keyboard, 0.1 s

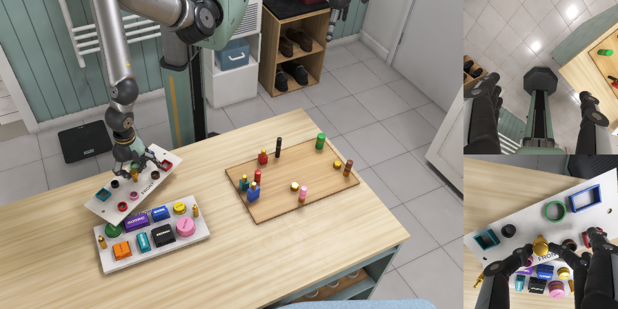R -299 1015 828, 0 100 0, 79 0 62, 20, tips 0 -20 144, 23 80 144, 0 18 145, -23 78 145. L 364 807 1325, 0 100 0, -37 0 -93, 126, tips 0 76 145, 23 -74 147, 0 -74 147, -23 -74 147. Base. Camera 1122, 0 75 66, 100 0 0

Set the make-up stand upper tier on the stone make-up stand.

R> d2 r1 s5 q4 x15
